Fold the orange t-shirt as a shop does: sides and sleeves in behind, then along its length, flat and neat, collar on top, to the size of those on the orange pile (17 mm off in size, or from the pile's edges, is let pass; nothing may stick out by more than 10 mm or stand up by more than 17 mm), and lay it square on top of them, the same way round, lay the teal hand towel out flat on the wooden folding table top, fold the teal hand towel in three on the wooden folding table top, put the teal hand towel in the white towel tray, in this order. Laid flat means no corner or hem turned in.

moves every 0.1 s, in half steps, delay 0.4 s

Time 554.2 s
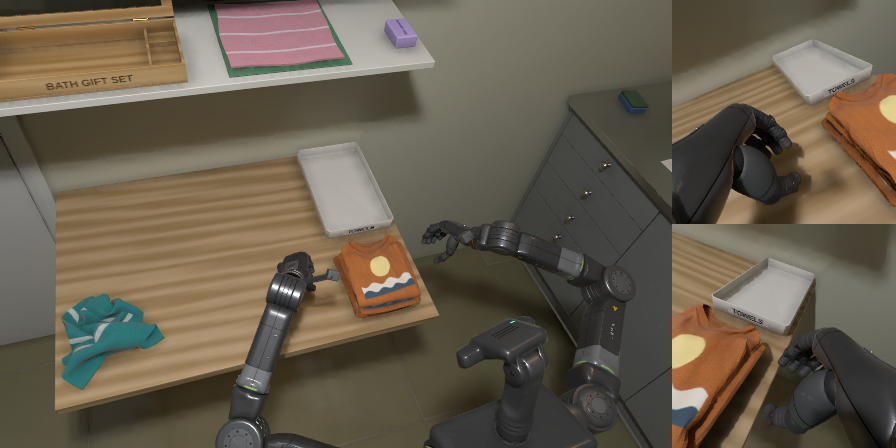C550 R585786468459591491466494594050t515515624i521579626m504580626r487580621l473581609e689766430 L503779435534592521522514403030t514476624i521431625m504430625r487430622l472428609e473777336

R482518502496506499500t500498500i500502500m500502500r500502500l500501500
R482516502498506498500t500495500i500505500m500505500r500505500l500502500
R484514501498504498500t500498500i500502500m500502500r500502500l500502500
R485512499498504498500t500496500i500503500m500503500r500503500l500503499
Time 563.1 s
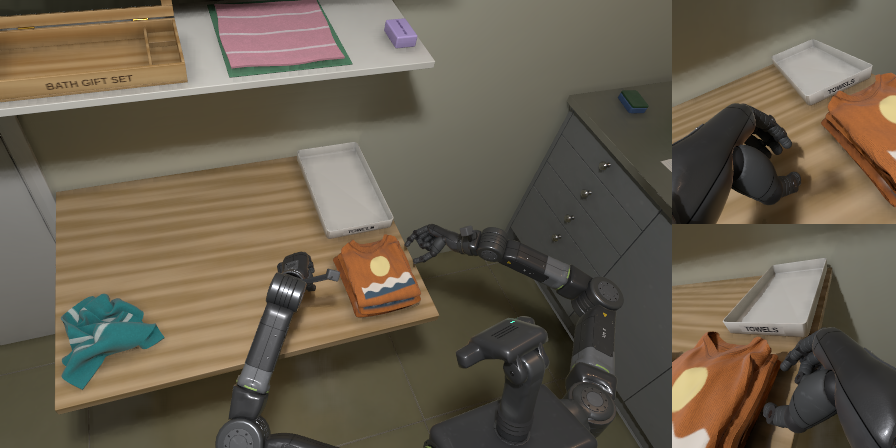C550 R575796474427564476469500595025t515518624i516572625m506544573r490540565l479540559e689781431 L504779435534592521522514403030t514476624i521431625m504430625r487430622l472428609e473777336

hold
hold
R500498498
hold
hold
R502496498
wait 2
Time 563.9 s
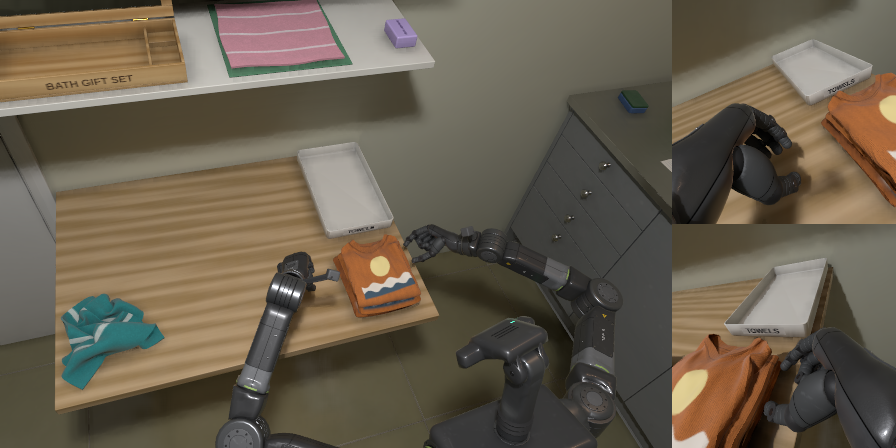C550 R574796474425562476469500595027t515518625i515576625m506544574r490540566l479539559e690782430 L504779435534592521522514403030t514476624i521431625m504430625r487430622l472428609e473777336

R500498498t500501500i500499500
R495498497
R491498496
R490498494
R490498494500500502500
R490498494
R491498496
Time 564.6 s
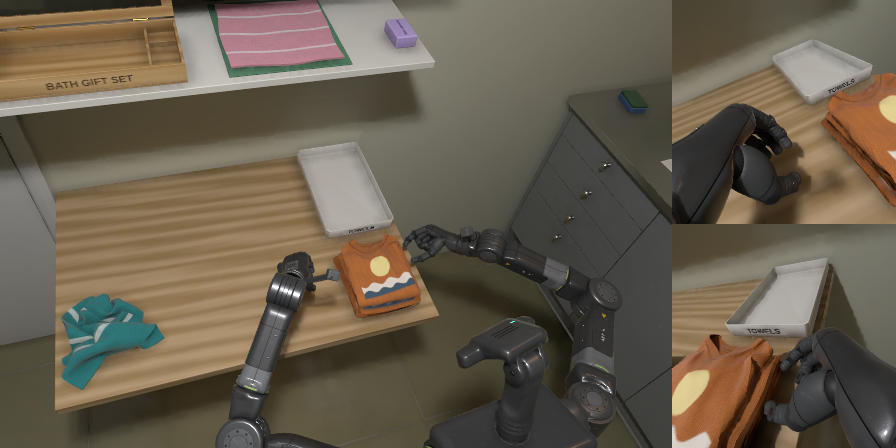C550 R574796474425562476469500595026t515519625i515575625m506544574r490540566l479539559e689782431 L504779435534592521522514403030t514476624i521431625m504430625r487430622l472428609e473777336

R491496496
R493496495t500499500i500501500
R490496494
R490498494
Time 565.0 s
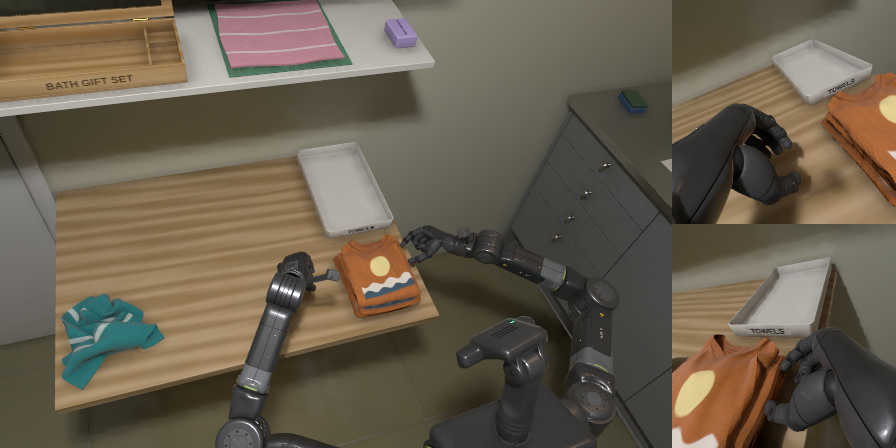C550 R572796473425561476469500595026t515519625i515575625m506544574r490540566l479539559e688782431 L504779435534592521522514403030t514476624i521431625m504430625r487430622l472428609e473777336

R490498494
R493498495
R493498495
R491496496
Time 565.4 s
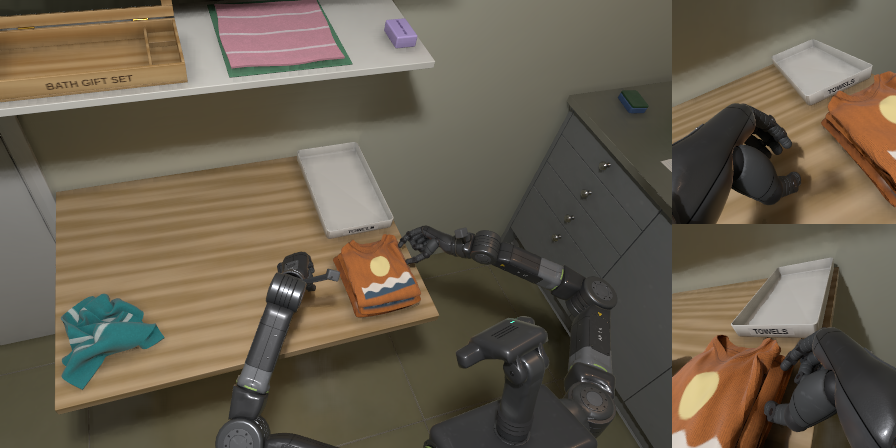C550 R570796472425561476469500595027t515518624i515576625m506544574r490540566l479539559e686782432 L504779435534592521522514403030t514476624i521431625m504430625r487430622l472428609e473777336

R491496496
R493496495
R497498497
R500498498500498500500
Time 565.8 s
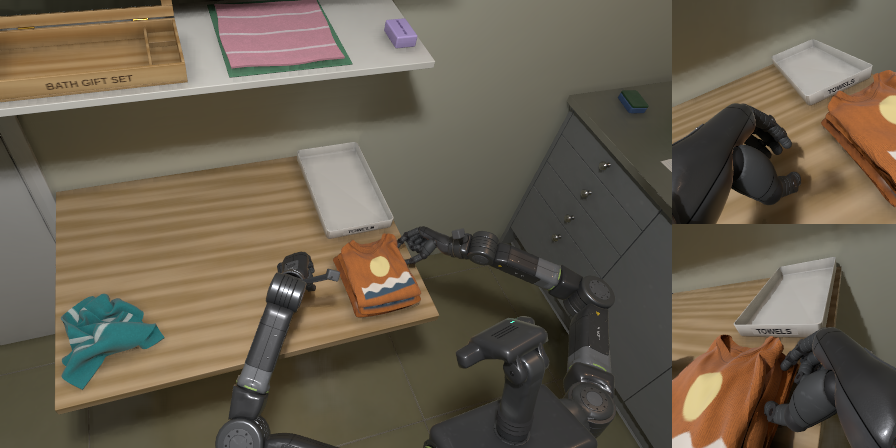C550 R568796472425561476469500595027t515518624i515576625m506544574r490540566l479539559e685782432 L504779435534592521522514403030t514476624i521431625m504430625r487430622l472428609e473777336

hold
hold
hold
R502498498
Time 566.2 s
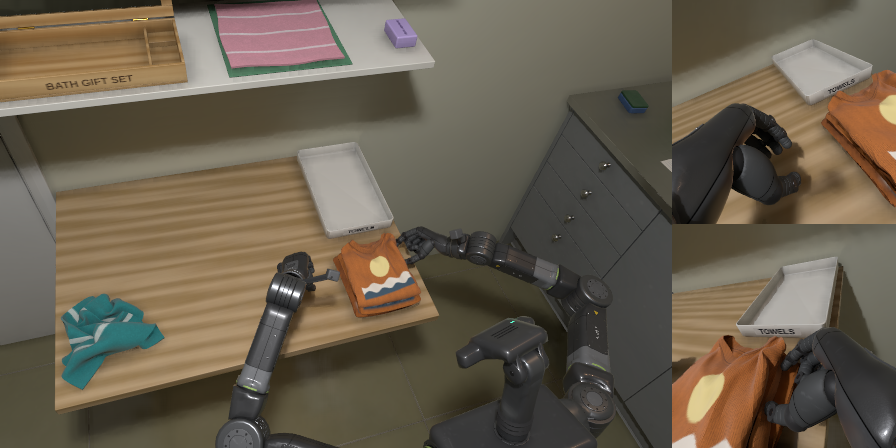C550 R567796471425561476469500595027t515518624i515576625m506544574r490540566l479539559e684782433 L503779435534592521522514403030t514476624i521431625m504430625r487430622l472428609e473777336

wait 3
R508498500
R517498502e512494497
R524498505500502500500
R526498505
R526498505
R523498503t500501500i500499500
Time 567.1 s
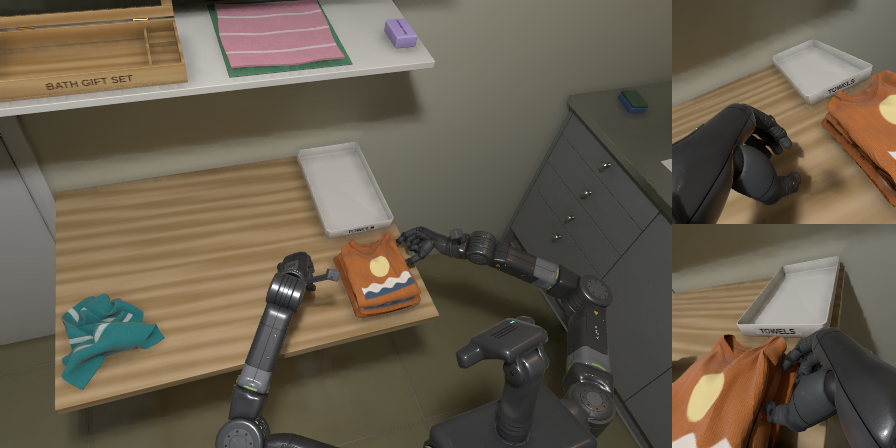C550 R567796471425561475469500595027t515518624i515576625m506544574r490540566l479539559e684782433 L503779435534592521522514403030t514476624i521431625m504430625r487430622l472428609e473777336

R520498500 L502498498
R521498491
R520496479t500505499i500495499m500500499r500500499
R522496471t500502500i500498500m499500500r500500499
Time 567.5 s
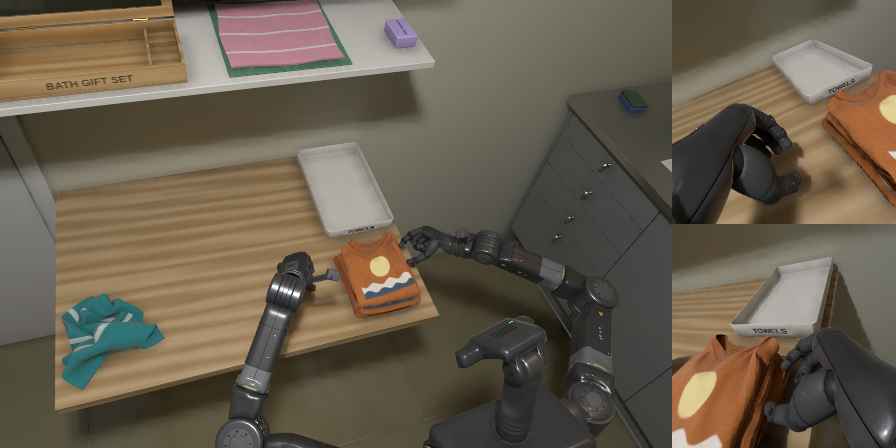C550 R571796473425561476469500595027t515518624i515576625m506544574r490540566l479539559e688781431 L503779435534592521522514403030t514476624i521431625m504430625r487430622l472428609e473777336

R519496467t500505499i500495499m500500499
R517498466t500500501i499500500m500500501r500500501
R513498464t500504500i500496500m501500500r500501500
R509498467t500500501i500500501m500500501r500500501
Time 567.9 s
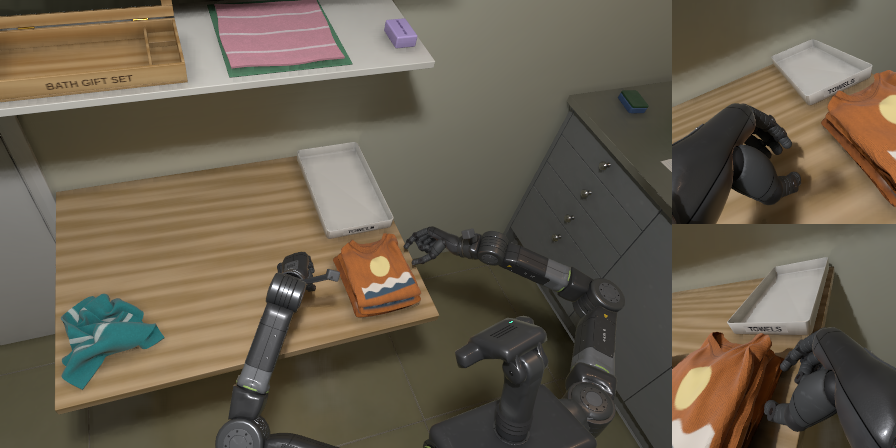C550 R575796471425561476469500595024t515520624i515574625m506544574r490540566l479539559e691781430 L504779435534592521522514403030t514476624i521431625m504430625r487430622l472428609e473777336

R508498470t500505499i500496500m500501500r500500499
R506498470500500500500t500499500i499500500r500499500
R506498472
R505498474t500498500i500501500m500500501r500500501
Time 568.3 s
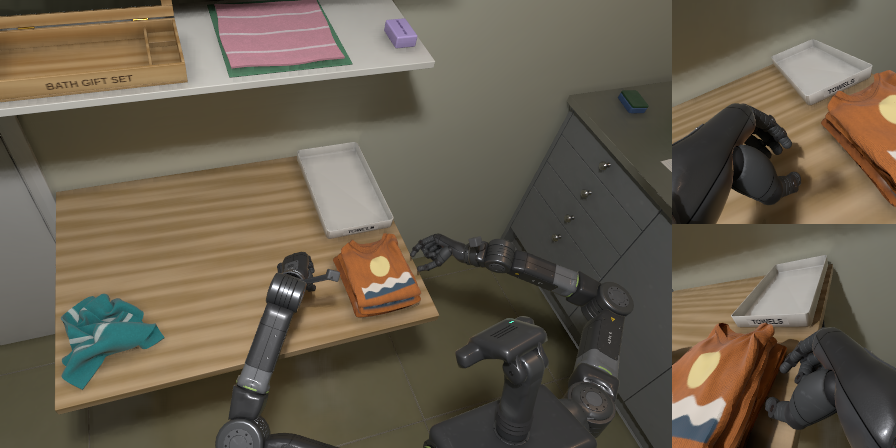C550 R578796465425561476470500595020t515523624i515571625m506543574r490540566l478539559e696781427 L504779435534592521522514403030t514476624i521431625m504430625r487430622l472428609e473777336

R503500477
R502500479
hold
hold
